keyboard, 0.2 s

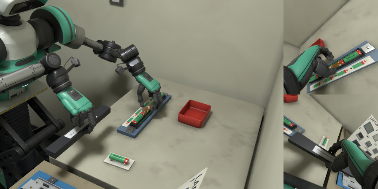R -155 539 744, -1 100 1, 89 1 -46, 30, tips 15 22 124, 23 67 126, 6 67 125, -10 43 55, -22 42 51. L 61 593 983, 0 100 1, -90 0 44, 33, tips 15 -23 124, 24 -71 126, 7 -71 125, -10 -40 66, -21 -39 60. Base. Camera 651, 3 48 88, 100 -6 0

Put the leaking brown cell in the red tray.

R> x15 L> a1 r1
